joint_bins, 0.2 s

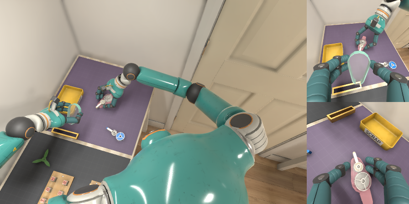R joints 65 21 -42 88 64 -71 47, 496 106 33, 7 62 -78, 97 14 19, 36, tips 0 -27 146, 12 26 147, -12 26 147. L joints 40 103 -31 132 -80 32 -100, 429 234 159, 42 -54 -73, -79 -61 0, 44, tips 0 34 145, 12 -27 146, -12 -27 146. Torso joints 447. Base. Camera 1 140 917, 40 -26 -88, -42 -91 7

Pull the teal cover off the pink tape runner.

127 127 127 127 127 129 127 31 128 132 128 128 125 128 128 125 128 128 128 128 128 128 128 128 59 128 128 128 128 128 128 128 128 128 128 128 128 128
